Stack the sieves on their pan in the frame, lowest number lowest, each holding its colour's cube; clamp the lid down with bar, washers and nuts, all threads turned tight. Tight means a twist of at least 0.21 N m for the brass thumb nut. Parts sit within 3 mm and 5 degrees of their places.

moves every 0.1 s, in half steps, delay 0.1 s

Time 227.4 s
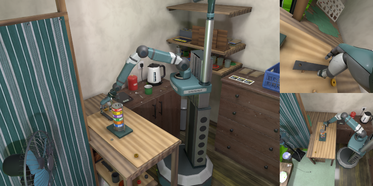C528 R416761671498600506402500481037t515512626i516584628m506543587e499640682

Rt500480497i507517497m501554530
hold
Rm501519500
hold
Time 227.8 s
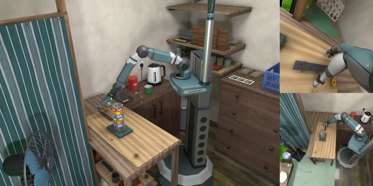C528 R416761671498600506402500481096t515488623i524605624m506598626e499640682

Rt500505501i500493501m500495499
R500504500t500511501i500485501m500490499
R500510500t500515501i500486501m500489500
R498516501t500513500i500489500m500488500
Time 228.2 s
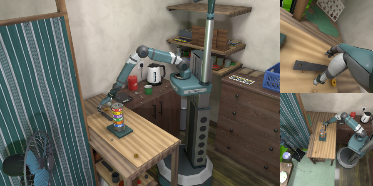C528 R416762671498600506402500481084t515496624i524594626m506596625e499640682

R498520501500502500500t500512500i500489500m500488500
R499524503t500512500i500490500m500488500
R501526502t500506500i500499500m500499500
R501534502t501514499i499496499m500496499
